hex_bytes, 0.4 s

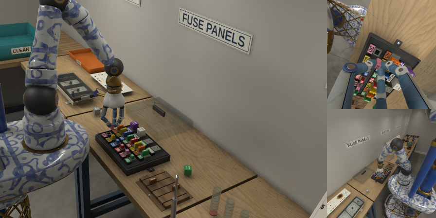R -154 780 1291, 1 100 0, 85 -1 53, 5, tips 0 -21 146, 5 2 147, -5 2 147. Base. Camera 874, 3 48 88, 100 -7 0

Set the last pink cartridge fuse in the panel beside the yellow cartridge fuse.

85B7908B98077FF7C8DD3800800800800800800800800800800800800
